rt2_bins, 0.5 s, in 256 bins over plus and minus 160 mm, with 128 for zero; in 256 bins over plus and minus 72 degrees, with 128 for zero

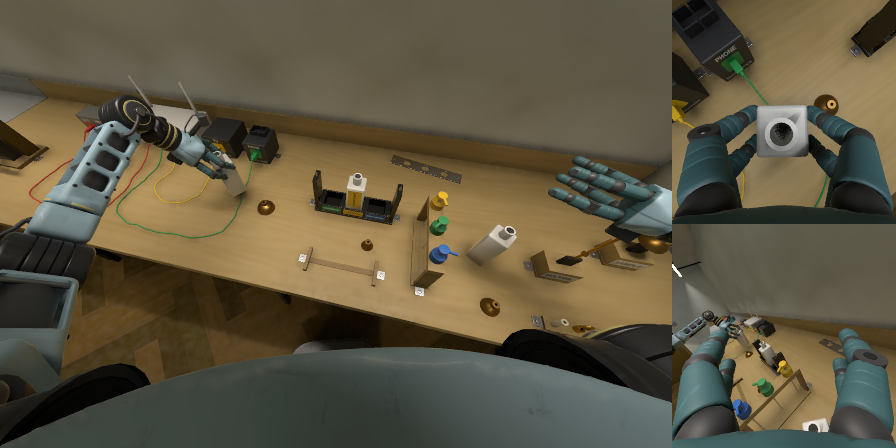R 366 -434 306, 79 61 -7, 54 -75 -37, 112, tips 19 -66 131, 19 66 131, -19 66 131, -19 -66 131. L 624 282 139, 28 -41 -87, -83 -55 0, 44, tips 19 28 130, 19 -32 131, -19 -31 131, -19 29 131. Base. Camera 121 -6 594, 53 -4 -85, -7 -100 0

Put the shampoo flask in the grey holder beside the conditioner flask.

0 128 128 128 128 128 128 0 128 128 128 128 128 128 128 128 128 128 128 128 128 128 200 128 128 128 189 128 127 128 128 128 128 128 128 128 128 128 128 128 128 128
